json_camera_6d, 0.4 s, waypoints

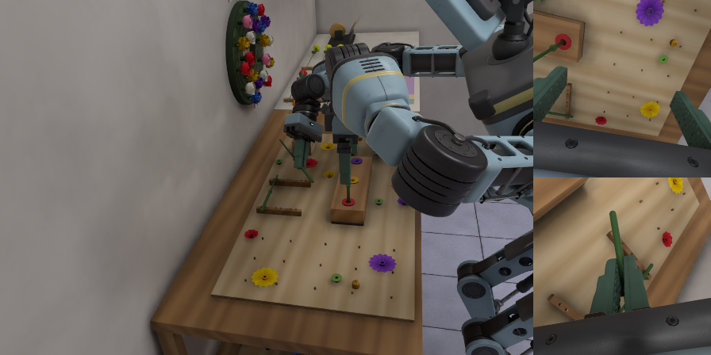R 87 -35 1231, -12 97 -19, -63 -22 -74, 6. L 169 -31 970, 10 84 53, -26 54 -80, 110. Base. Camera 1545, -10 -84 -53
{"right": {"position": [0.087, -0.035, 1.231], "rotation": [0.766, -0.035, -0.642, -0.632, -0.220, -0.743], "gripper": 0.006}, "left": {"position": [0.169, -0.031, 0.970], "rotation": [0.960, 0.056, -0.275, -0.261, 0.539, -0.801], "gripper": 0.110}, "base": [0.000, 0.000, 0.000]}

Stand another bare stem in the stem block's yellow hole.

{"right": {"position": [0.126, -0.055, 1.233], "rotation": [0.993, 0.116, 0.008, 0.030, -0.191, -0.981], "gripper": 0.004}, "left": {"position": [0.169, -0.031, 0.971], "rotation": [0.960, 0.056, -0.275, -0.261, 0.538, -0.801], "gripper": 0.110}, "base": [0.000, 0.000, 0.000]}
